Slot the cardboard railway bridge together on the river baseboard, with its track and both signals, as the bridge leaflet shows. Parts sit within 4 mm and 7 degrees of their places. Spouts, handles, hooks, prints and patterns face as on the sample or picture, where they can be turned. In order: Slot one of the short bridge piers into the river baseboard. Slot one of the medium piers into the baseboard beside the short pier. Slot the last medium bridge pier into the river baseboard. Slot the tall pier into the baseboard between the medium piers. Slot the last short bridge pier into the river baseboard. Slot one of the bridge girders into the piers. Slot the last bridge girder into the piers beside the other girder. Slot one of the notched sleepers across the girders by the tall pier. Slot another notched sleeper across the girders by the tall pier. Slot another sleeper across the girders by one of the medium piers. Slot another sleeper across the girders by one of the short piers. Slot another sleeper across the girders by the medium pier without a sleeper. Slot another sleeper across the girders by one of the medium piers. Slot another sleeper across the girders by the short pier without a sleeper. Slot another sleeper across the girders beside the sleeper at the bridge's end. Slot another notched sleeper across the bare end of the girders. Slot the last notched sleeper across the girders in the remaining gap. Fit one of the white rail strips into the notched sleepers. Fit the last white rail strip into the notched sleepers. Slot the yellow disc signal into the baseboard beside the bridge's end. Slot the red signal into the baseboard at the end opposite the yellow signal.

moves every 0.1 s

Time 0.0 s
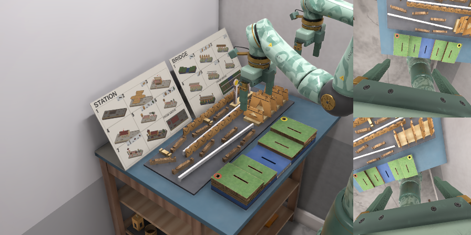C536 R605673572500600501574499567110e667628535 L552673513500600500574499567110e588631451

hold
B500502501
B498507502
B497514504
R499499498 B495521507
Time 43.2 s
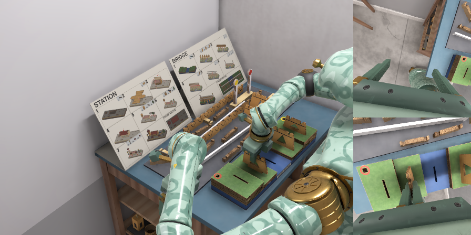C536 R553734514495598521568488572005e604685555 L489709445485598513566500575110e492676368

R503503501495500505500
R503503501494500505500
R504503501495500504500
R503504500497500502500
R502506500498500501500
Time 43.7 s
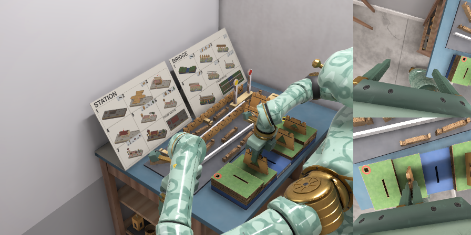C536 R554736515488598515569498572005e612690558 L489709445486598513566500575110e492676368

R501507500
R501507500
R501507500499500500500
R501507500
hold
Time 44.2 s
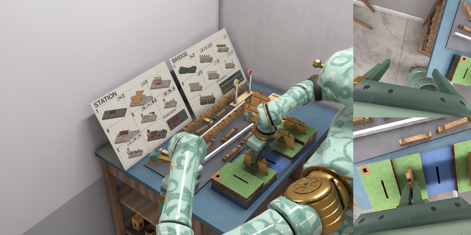C536 R554737515487598513569499572005e614692558 L489709445485598513566500575110e492676368

R501508500
hold
hold
R501504500e502506498
R501501500500500500515
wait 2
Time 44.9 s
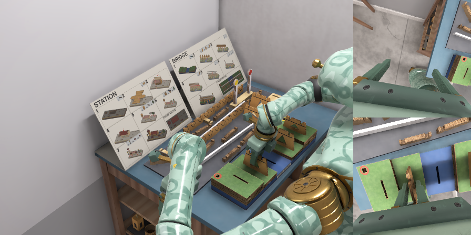C536 R555738515487598513569499572020e614693557 L489709445486598513566500575110e492676368

hold
R500499500
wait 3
R500493500
R500484500
R501473502
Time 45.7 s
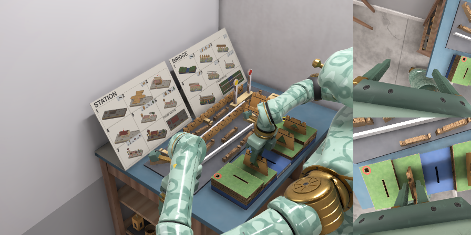C536 R554734516487598513569500572020e613690558 L489709445485598513566500575110e492676368

R502465508
R505466524e512475512
R508472539e527484515
R510480549e535492514
R510486553500499500500e538497512
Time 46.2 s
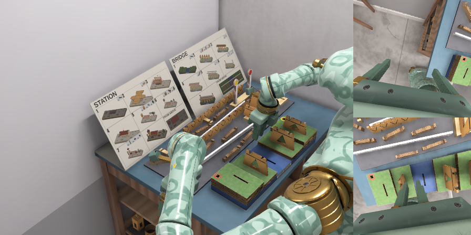C536 R558719530487598513569500572020e623680564 L489709445486598513566500575110e492676368

R510491555e537499509
R510494555e533501506
R511496554e529503503
R511497555501499500500
R510499555
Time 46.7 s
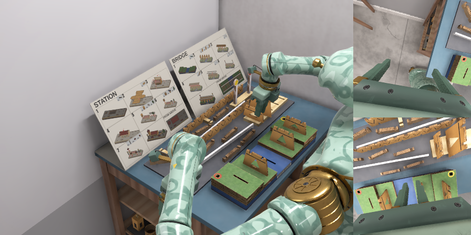C536 R565716559487598512568500574020e640681567 L489709445485598513566500575110e492676368

R510501555
R510502555
R510503555501499500500
R510505554
R510508553e498507499
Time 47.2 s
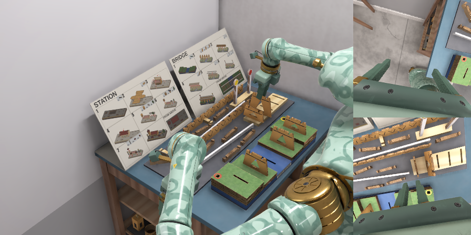C536 R571717588487598512567500575020e647682566 L489709445485598513566500575110e492676368

R509510548
R507513539
R504514524501500500500
R501514511
R500509503
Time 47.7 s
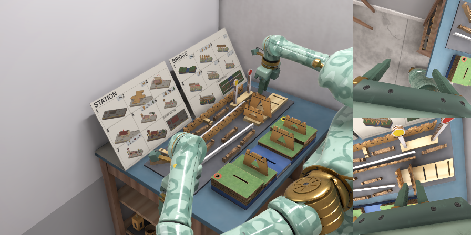C536 R575724605487598512567499575020e645685566 L489709445485598513566500575110e492676368

hold
hold
hold
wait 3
R499499499
hold
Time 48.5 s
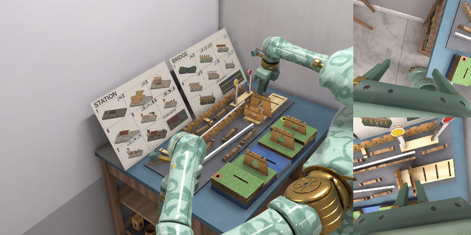C536 R575725605487598513567499575020e645686565 L489709445485598513566500575110e492676368

hold
hold
R500505500499499500500
R500512500
R500522500
R500527500
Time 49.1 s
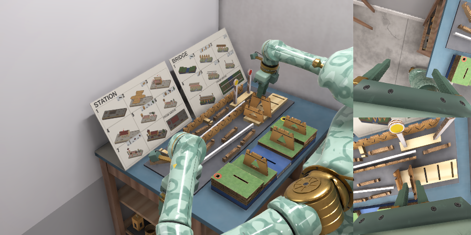C536 R575730605487598512566500575020e645688565 L489709445485598513566500575110e492676368

R500521500
R500511500
R501504499
R501501499
hold
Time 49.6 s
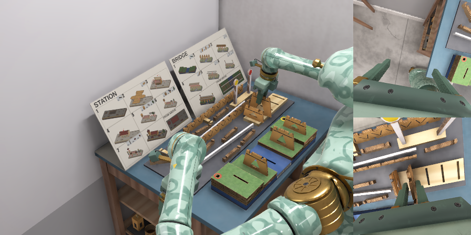C536 R575736605487598512566500575020e645690564 L489709445485598513566500575110e492676368

R500499500500500501480
hold
R500500500500500500500
hold
hold
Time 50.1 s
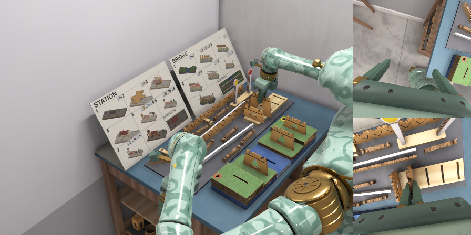C536 R575736606487598512566500575005e645691564 L489709445485598513566500575110e492676368

hold
R500493499
R500485499
R500474498500500500500
R500465494
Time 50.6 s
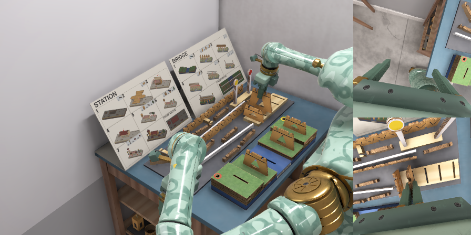C536 R575728605487598512566499575005e645688565 L489709445485598513566500575110e492676368

R500460484501500499500
R499460473502500498500
R499464464503501497500
R498470458503501497500
R498477454502500497500
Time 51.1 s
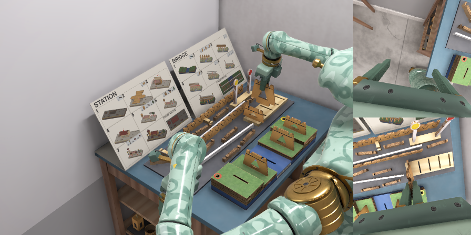C536 R573710588491598518567493574005e646679567 L489709445486598513566500575110e492676368

R497481452502500496500
R497485450503501496500
R497489449503501496500
R498494448503501497500
R498498448503501497500e477486499
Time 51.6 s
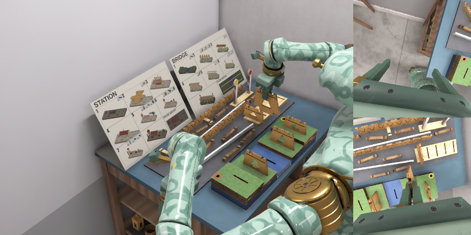C536 R570704562497597524567485573005e641669568 L489709445485598513566500575110e492676368

R497503448503501497500e471488497
R497508448503500496500e468488496
R497515450502500497500e467492494
R498521453502501497500e465498492
R498529460502501497500e466508490
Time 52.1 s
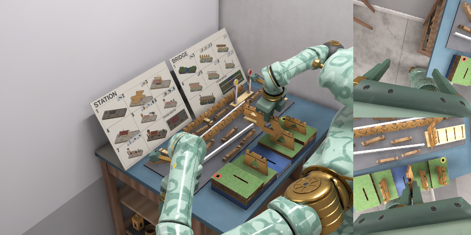C536 R568712536503596529567476571005e624665566 L489709445485598513566500575110e492676368

R499536467502500498500e471518489
R499539477502500499500e480525491
R500537487501500499500e488527492
R500528494e496523495
R501519498500500500500e500517497
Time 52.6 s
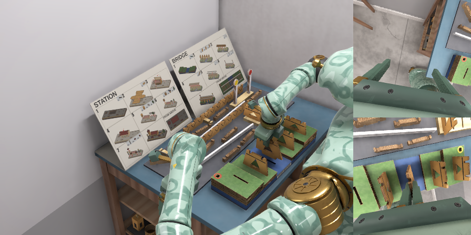C536 R567730528506595531566473570005e614676562 L489709445485598513566500575110e492676368

R501509500
hold
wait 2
R500501500
R500503500
R501505500
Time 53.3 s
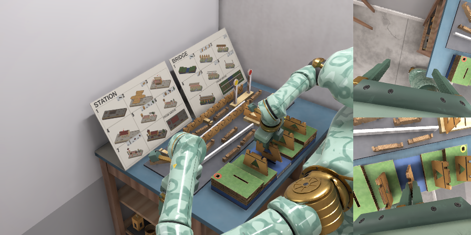C536 R567732528506595532566473570005e614679562 L489709445485598513566500575110e492676368

R501506500
R500505500
R498503498
R497502497
R497502497498500502500
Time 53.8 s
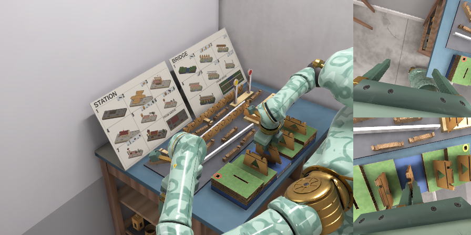C536 R566734528506595532566472570005e614680561 L489709445485598513566500575110e492676368

R499502498497500503500
R500501500495500504500
R501501501494500505500
R501501501494500506500
R501501502494500506500
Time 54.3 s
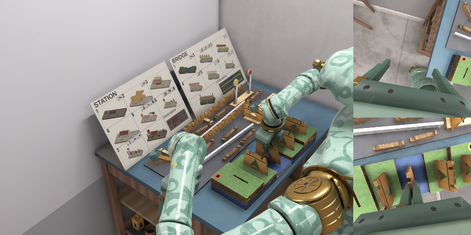C536 R567734529501596526568480571005e620683563 L489709445485598513566500575110e492676368

R501501502494500505500
R501502501495500505500e519514501
R502502501495500505500
R502502501495500505500
R503502501495500505500
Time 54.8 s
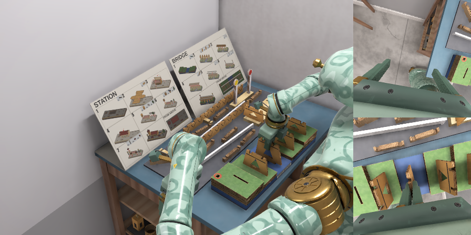C536 R568735530493598519569491572005e629688563 L489709445485598513566500575110e492676368

R503502501495500504500
R503502501496500504500
R502504501497500502500
R501506500498500501500
R500507500
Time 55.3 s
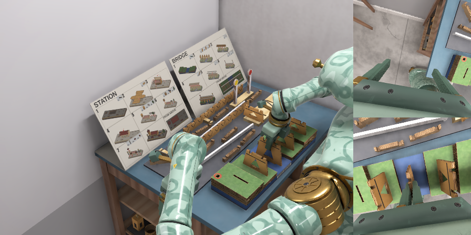C536 R569736531488598514569498573005e636691563 L489709445485598513566500575110e492676368

R500506500499500501500
R501506501
R501507501
hold
hold
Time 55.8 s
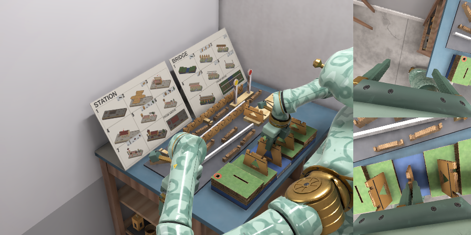C536 R570737531487598513569500573005e637692563 L489709445485598513566500575110e492676368

R500504500
R500501500500500500515
R501500499
hold
hold
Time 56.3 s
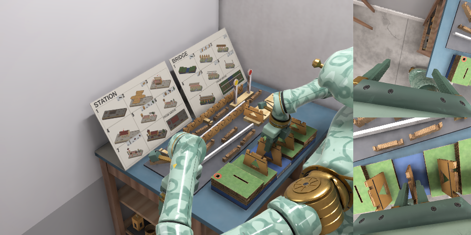C536 R570737531487598513569500573020e637692563 L489709445485598513566500575110e492676368

R500499500
hold
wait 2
R500493500
R500484500
R500473502
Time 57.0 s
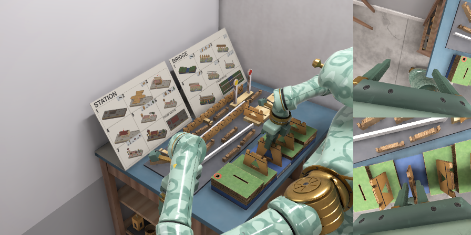C536 R570733531487598513569500573020e636690564 L489709445485598513566500575110e492676368

R500466506
R498467522e506480506
R497474538500499500500e516487505
R496484550e519495503
R495493553
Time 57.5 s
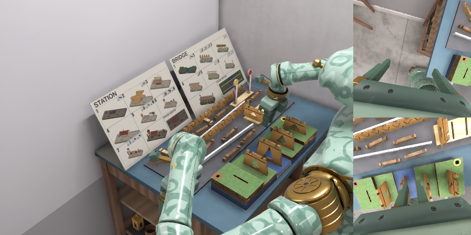C536 R569719548487598512568500573020e641681567 L489709445485598513566500575110e492676368

R495500554
R495504554501499500500
R495507554
R495509554501499500500
R495513552501499500500
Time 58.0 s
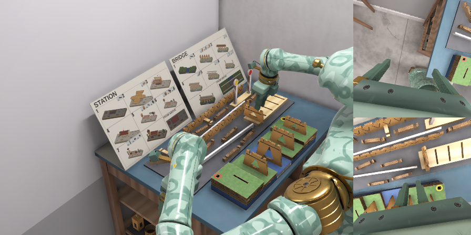C536 R567722577487598512567500574020e645683566 L489709445485598513566500575110e492676368

R495516550
R496519545
R497521536
R498520522
R499516510501499500500
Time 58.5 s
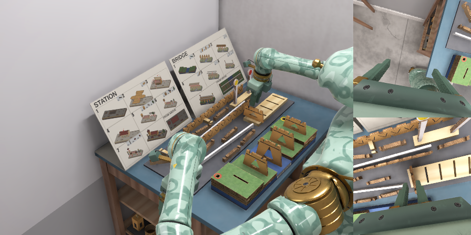C536 R566732595487599512567500575020e641688565 L489709445485598513566500575110e492676368

R500509503
R500503500501500500500
hold
hold
R500505500
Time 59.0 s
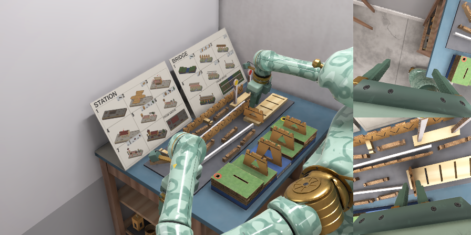C536 R566734596488598513566499575020e640689564 L489709445485598513566500575110e492676368

R500512500
R500522500
R500527500
R500522499
R501512499
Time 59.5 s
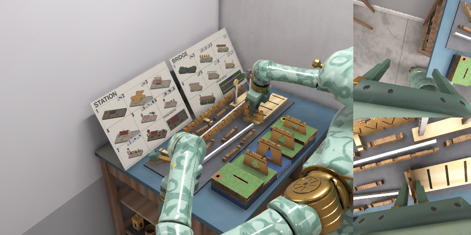C536 R566744596488598513566499575020e640694563 L489709445486598513566500575110e492676368

R501504500
hold
hold
R500499499500500501480
hold
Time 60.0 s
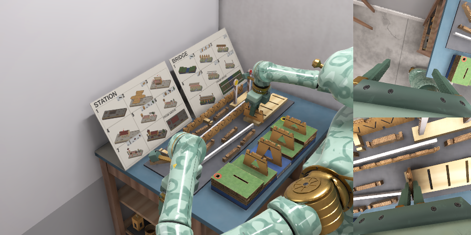C536 R566745596487598513566499575005e641694563 L489709445485598513566500575110e492676368

R501500500500500500500
hold
R500500500
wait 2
R500493499
R500485499
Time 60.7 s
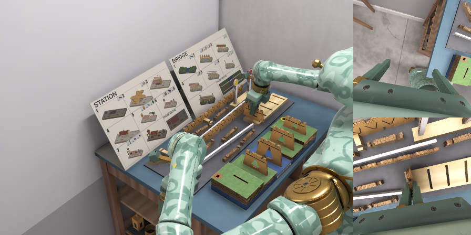C536 R566743596487598513566499575005e641694563 L489709445486598513566500575110e492676368

R500473498
R499465493
R495464478501500499500
R491470462502500498500
R489475453502500497500
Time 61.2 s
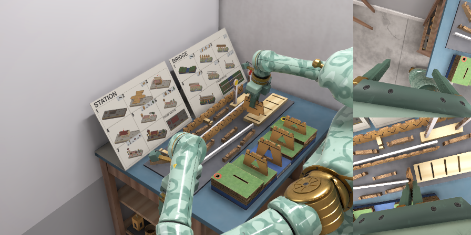C536 R563727585488598515566496575005e640687565 L489709445485598513566500575110e492676368

R489479451502500497500
R488482449502501497500e479491500
R488483448502501497500
R488485448503500497500
R488486448503500497500
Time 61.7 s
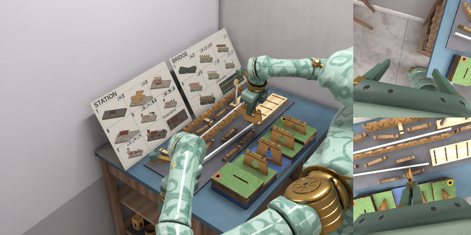C536 R556718559494598520567489574005e629681566 L489709445485598513566500575110e492676368

R488487447503501497500
R488488447503501497500
R488490447503501497500e459479486
R488492447503500497500e458480482
R488494447503500497500e456479477
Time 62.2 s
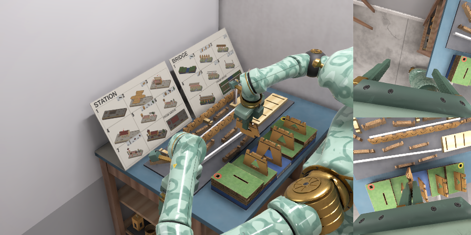C536 R548713531500596526567481572005e608669560 L489709445485598513566500575110e492676368

R488496447502501497500e457480473
R488499447502501497500e459484469
R488503448502500498500e460489465
R489513450502500498500e464499464
R490522455502500499500e469510465
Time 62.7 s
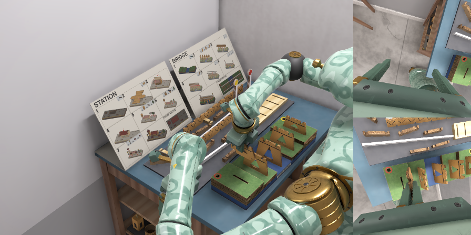C536 R540716504505595531566474570005e586662544 L489709445485598513566500575110e492676368

R493530470501500499500e480521475
R497535485e491529487
R499530496500500500500e499526496
R500521500
R501510500
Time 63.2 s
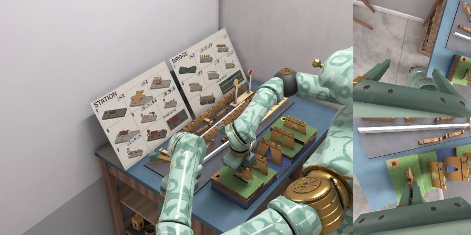C536 R538731498506594532566472570005e580673537 L489709445485598513566500575110e492676368

hold
hold
hold
R500499500
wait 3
R500500501
R500503501
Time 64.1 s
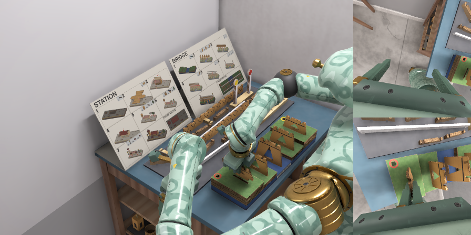C536 R538731499506595532566472570005e580673537 L489709445486598513566500575110e492676368

R500505501
R500505500
R500505500
R499504498
R498502497
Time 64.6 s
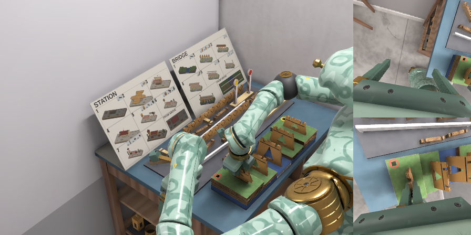C536 R538733498506594532566472570005e580675536 L489709445485598513566500575110e492676368

R497502497499500501500
R498502498498500502500
R499502499495500504500
R500502500493500507500
R500503501492500507500
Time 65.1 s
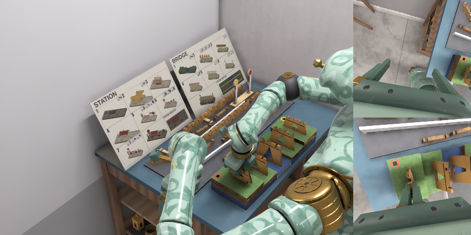C536 R538734498500596527568480571005e582678539 L489709445485598513566500575110e492676368

R500504501492500506500e517520514
R501504501493500506500e516520512
R502505501493500506500
R502505501493500505500
R502504501494500504500
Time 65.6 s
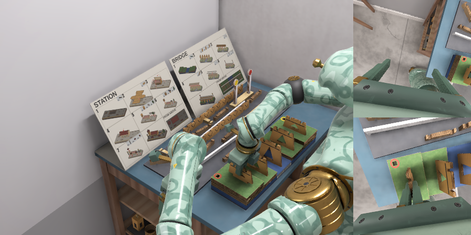C536 R539735499490598516569495572005e590685545 L489709445485598513566500575110e492676368

R502505500496500503500
R501506500
R501507500499500501500
R501508500
R500508501499500501500
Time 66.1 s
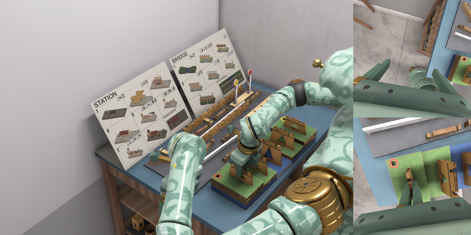C536 R539737500487598514569499572005e593689546 L489709445485598513566500575110e492676368

R500508501
hold
hold
R500504501
R501500500500500500515
hold
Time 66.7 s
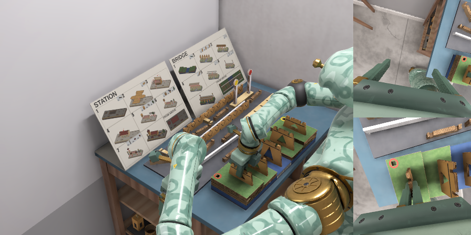C536 R539737500487598513569499573005e594689546 L489710445486598513566500575110e492676368

hold
hold
R500499500
hold
hold
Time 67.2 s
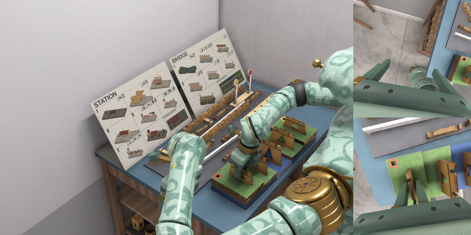C536 R539737500487598513569499573020e594689547 L489709445485598513566500575110e492676368

hold
R501493500
R500485500500499500500
R500475501500495500500e498486504
R499468503500490501500
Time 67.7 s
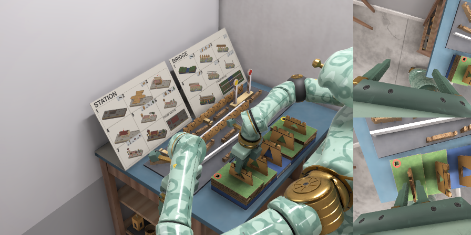C536 R539729500486598512565500576020e593685547 L489709445486598513566500575110e492676368

R498464508500486501500
R497465513500484501500
R495472519500483500500
R493480525500482501500e513502510
R493488528500482501500e515512509
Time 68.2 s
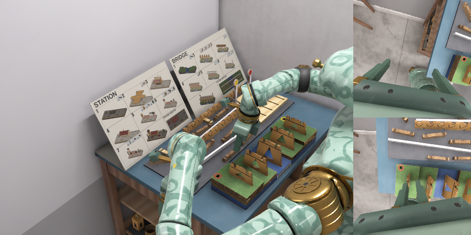C536 R537715510481598507539501592020e598679553 L489709445486598513566500575110e492676368

R493495529500483501500
R493501529500483501500
R493505528500483501500
R493508527500483501500
R493510527500482501500
